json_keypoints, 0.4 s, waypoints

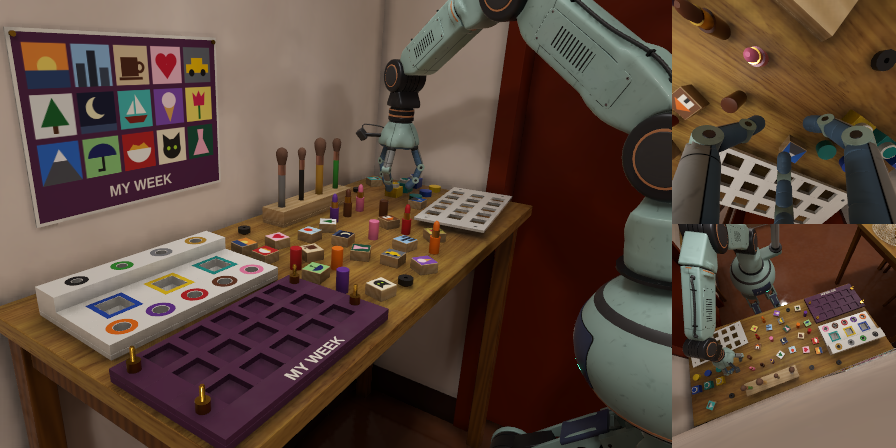R 473 -348 65, 2 -1 -100, -9 -100 1, 50, tips 0 -33 147, 29 17 146, -29 17 146. Base. Camera 116 808 370, 38 -86 -33, -91 -42 4
{"arm": {"points": [471.0, -347.1, 185.2, 476.1, -313.4, 65.0, 470.0, -383.1, 65.5], "thumb": [0.0, -32.9, 146.6], "index": [28.5, 16.7, 146.4], "middle": [-28.5, 16.7, 146.4]}, "base": [0.0, 0.0, 0.000]}

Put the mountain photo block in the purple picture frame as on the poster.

{"arm": {"points": [451.4, -363.8, 180.6, 457.0, -330.2, 60.4, 449.8, -399.8, 61.0], "thumb": [0.0, -32.6, 146.7], "index": [29.0, 16.0, 146.7], "middle": [-29.0, 16.0, 146.7]}}
